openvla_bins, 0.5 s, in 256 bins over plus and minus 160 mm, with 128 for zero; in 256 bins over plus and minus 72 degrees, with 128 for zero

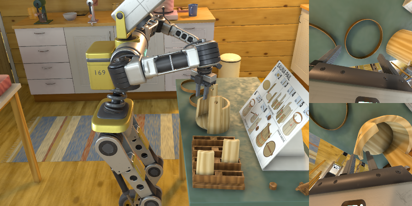R 221 -36 1414, -1 86 52, 70 38 -60, 32. L 263 -106 1654, 2 100 9, -5 9 -99, 110. Base. Camera 1581, -4 -88 -47

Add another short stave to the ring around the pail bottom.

104 142 56 125 73 94 84 128 128 128 128 128 128 255 128 128 128
